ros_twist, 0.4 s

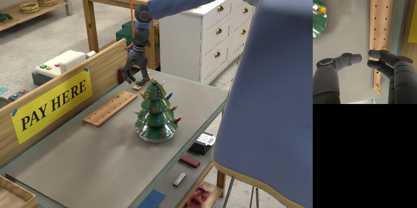R 836 -408 145, 15 12 -98, 99 -8 14, 14, tips 0 -19 158, 15 18 161, -15 17 160. Base. Camera -152 899 1070, 46 -70 -54, -85 -53 -3

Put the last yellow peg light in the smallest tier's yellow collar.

twist: {linear: {x: 0.216, y: -0.028, z: -0.109}, angular: {x: -0.59, y: 0.06, z: 0.08}}
gripper: {position: 0.014}
thumb: {thumb_x: 0.000, thumb_y: 0.000, thumb_z: 0.000}
index: {index_x: 0.000, index_y: 0.000, index_z: 0.000}
middle: {middle_x: 0.000, middle_y: 0.000, middle_z: 0.000}
cmd_vel: {linear: {x: 0.000, y: 0.000}, angular: {z: 0.000}}
